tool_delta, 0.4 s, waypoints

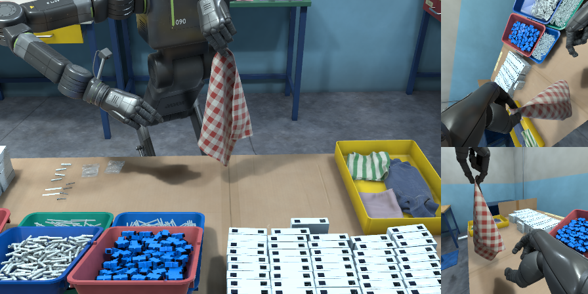R -184 597 1096, 62 72 32, 65 -23 -73, 19, tips 15 23 124, 15 71 126, 6 43 74, -10 40 66, -21 39 59. L 8 421 1121, 45 88 15, 5 -19 98, 0, tips 16 -40 123, 16 -54 124, 7 -45 63, -10 -43 56, -22 -42 51. Base. Camera 808, -1 53 85, 100 1 0

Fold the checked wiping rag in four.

R502511517484506519501t500500500i500499500m500500500r500500499l500500499 L496497503497503490500t500491497i501508497r500500500l500500500
